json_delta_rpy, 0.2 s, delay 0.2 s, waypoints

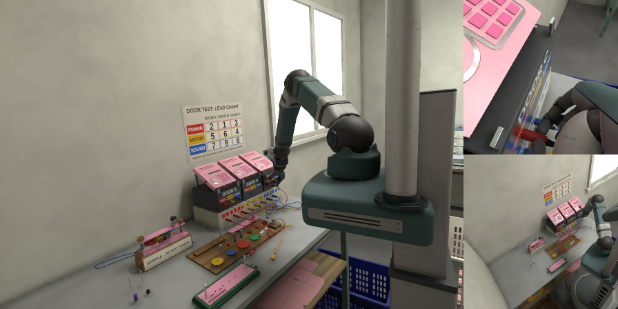R 528 -396 107, 57 27 -78, -21 -87 -45, 2, tips 16 35 106, 19 57 108, 6 46 62. Camera -75 733 527, 58 -79 -18, -81 -57 -10

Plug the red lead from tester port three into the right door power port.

{"arm": {"position": {"x": 1.5, "y": -0.5, "z": -0.1}, "rotation": {"roll": 0.5, "pitch": 0.4, "yaw": 0.3}, "grip": 0.10, "thumb": {"thumb_x": 0.1, "thumb_y": -6.5, "thumb_z": -0.1}, "index": {"index_x": -1.5, "index_y": 7.0, "index_z": -0.5}, "middle": {"middle_x": 0.0, "middle_y": -0.5, "middle_z": 2.0}}}
